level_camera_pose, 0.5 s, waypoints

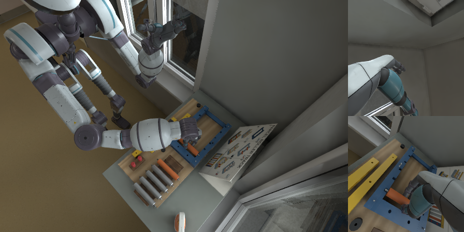R 105 1072 424, -18 94 -30, 67 34 66, 22, tips 21 37 153, 30 80 154, 6 80 154. L -42 488 659, -27 -73 -63, -95 30 5, 119, tips 21 14 152, 30 -130 154, 6 -130 154. Base. Camera 1937, 2 87 49, 100 -2 0
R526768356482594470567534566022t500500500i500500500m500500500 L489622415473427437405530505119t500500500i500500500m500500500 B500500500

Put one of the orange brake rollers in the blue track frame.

R525762355482594470567534566023t500499500i501499500
